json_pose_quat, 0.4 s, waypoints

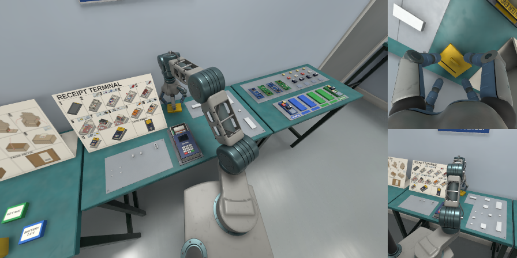R 654 244 59, 7 1 -100, -9 100 0, 75, tips 0 -47 157, 47 0 158, 0 47 158, -47 0 157. Base. Camera 13 159 637, 59 -4 -81, -6 -100 0
{"arm": {"position": [0.654, 0.244, 0.059], "rotation": [0.034, -0.045, 0.998, 0.002], "gripper": 0.075, "thumb": [0.000, -0.047, 0.157], "index": [0.047, 0.000, 0.158], "middle": [0.000, 0.047, 0.158], "ring": [-0.047, 0.000, 0.157]}, "base": [0.000, 0.000, 0.000]}

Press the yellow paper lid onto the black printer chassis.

{"arm": {"position": [0.655, 0.245, 0.027], "rotation": [0.034, -0.040, 0.999, 0.001], "ring": [-0.046, 0.000, 0.157]}}
